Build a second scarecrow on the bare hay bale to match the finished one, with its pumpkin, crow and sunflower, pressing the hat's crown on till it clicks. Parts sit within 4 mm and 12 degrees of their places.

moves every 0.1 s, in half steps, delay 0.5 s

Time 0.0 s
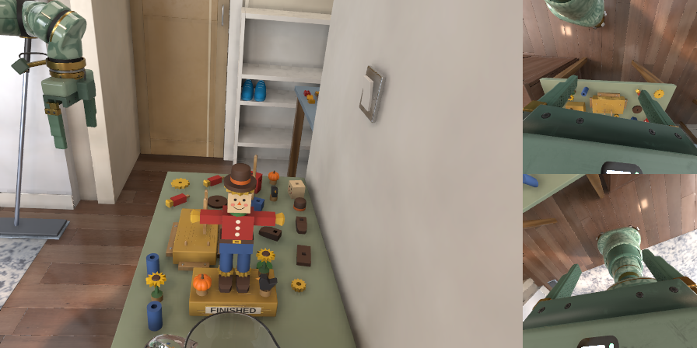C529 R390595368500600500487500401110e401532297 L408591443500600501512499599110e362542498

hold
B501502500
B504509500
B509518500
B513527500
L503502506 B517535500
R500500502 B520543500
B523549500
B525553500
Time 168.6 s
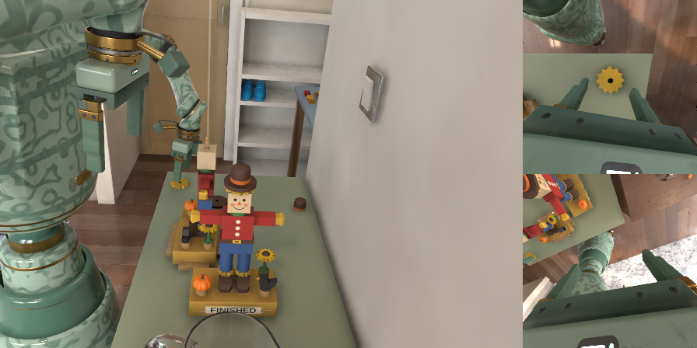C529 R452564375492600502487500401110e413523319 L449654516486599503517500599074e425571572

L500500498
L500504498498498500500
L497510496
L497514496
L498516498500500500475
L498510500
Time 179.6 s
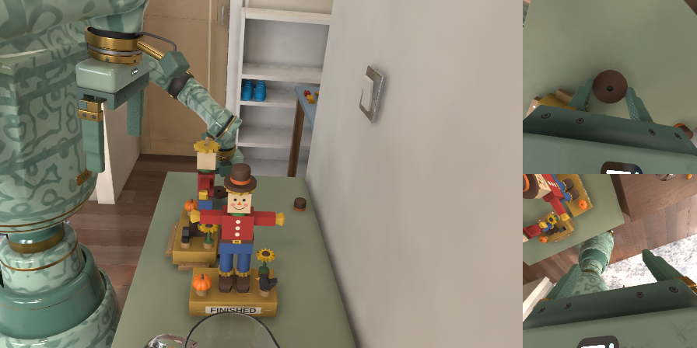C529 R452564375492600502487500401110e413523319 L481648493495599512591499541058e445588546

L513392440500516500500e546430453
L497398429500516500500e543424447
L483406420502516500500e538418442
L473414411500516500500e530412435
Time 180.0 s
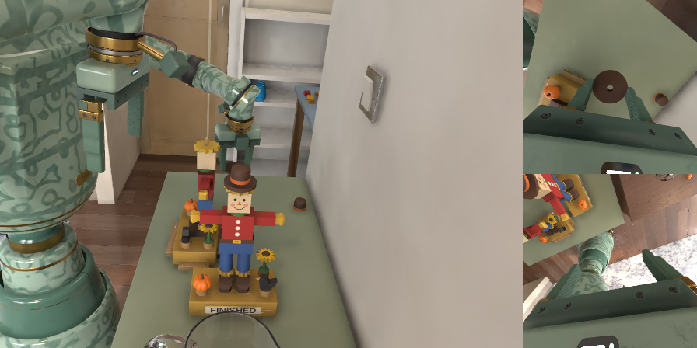C529 R452564375492600501487500401110e413523319 L492625489496599513595500532058e456575542

L466426409500514500500e523422428
L466436409500512500500e516440424
L472458416500510500500
L480478425498508500500
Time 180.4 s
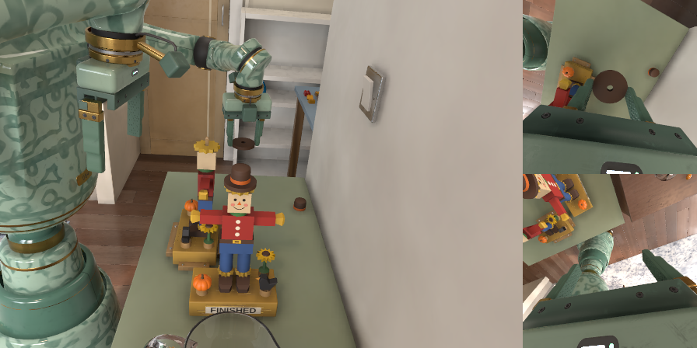C529 R452564375492600501487500401110e413523319 L496602476498599513598500520058e466559532

L488496445
L493504465498502500500
L497506484
hold
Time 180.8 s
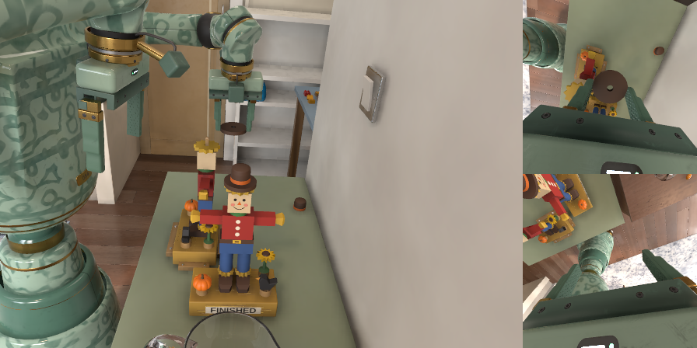C529 R452564375492600501487500401110e413523319 L489585456499599514600499509058e471542516

hold
hold
hold
hold
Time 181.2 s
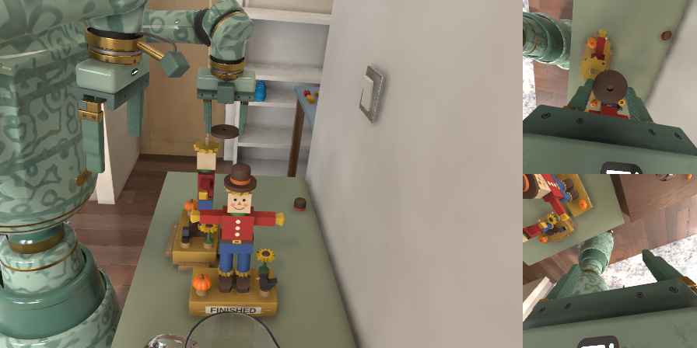C529 R452564375492600501487500401110e413523319 L486583442499599514600500505058e472540504

hold
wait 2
L487500507
L474500513
L463500517
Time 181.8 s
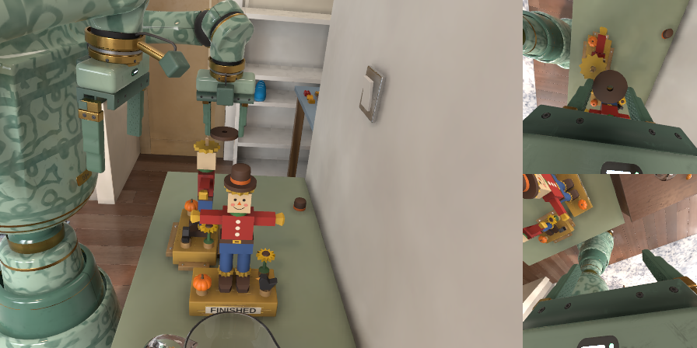C529 R452564375492600502487500401110e413523319 L486583442499599513600500505058e472540504

L457502518e499500518
L466506515
L481510508
L493514503
L496516501
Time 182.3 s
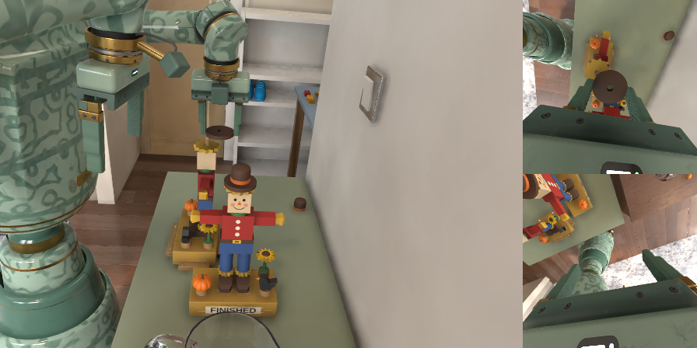C529 R452564375492600502487501401110e413523319 L483583444500599513600500505058e472540506

L498520500
L500520500
L500518500
L500516500
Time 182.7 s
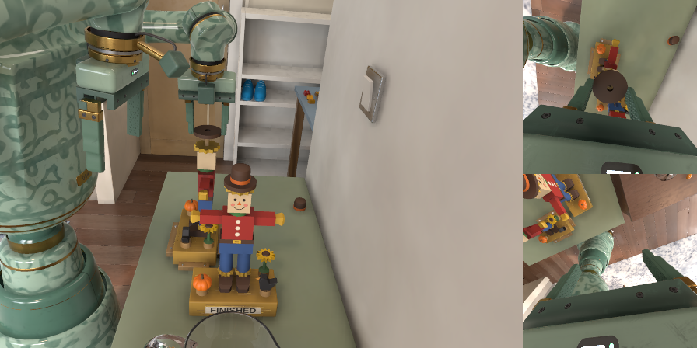C529 R452564375492600502487501401110e413523319 L477585447500599513600500505058e472540510

L498508500
L498502500
hold
hold
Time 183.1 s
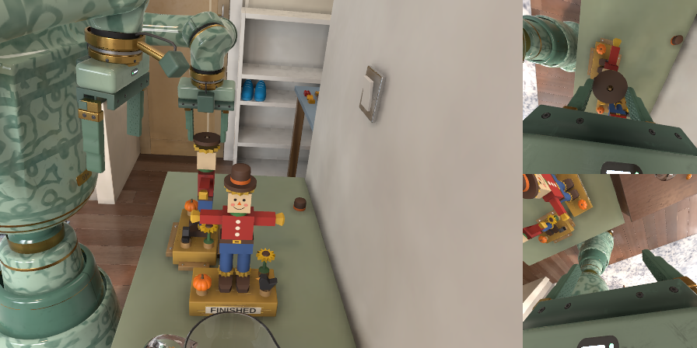C529 R452564375492600502487500401110e413523319 L477589447499599513600500505058e472544510

L500498500500500500512
hold
hold
L498500500
L498492500
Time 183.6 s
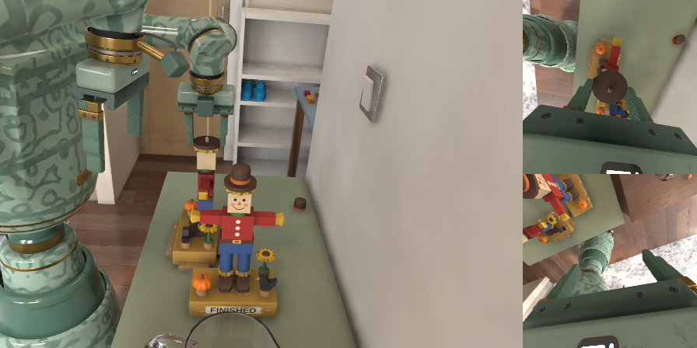C529 R452564375492600502487500401110e413523319 L477591447499599513600500505058e472545510

L500480498
L502466498
L504454497e499468494
L513458506502502500500
L523474516502504500500
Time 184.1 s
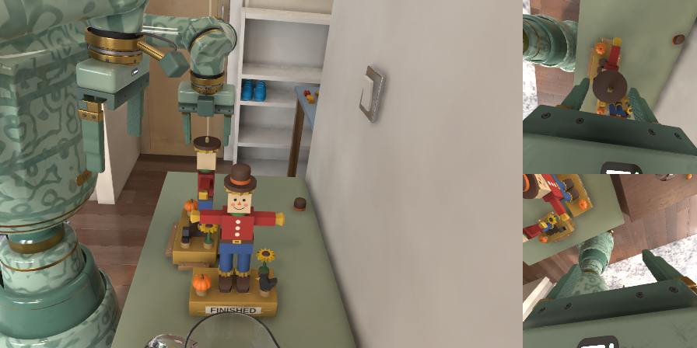C529 R452564375492600502487500401110e413523319 L477591447499599513600500505070e472545510

L541490531502508500497
L558504546504514499500e496500533
L572518559506520499500e497510535
L582530568508526499497e498524531
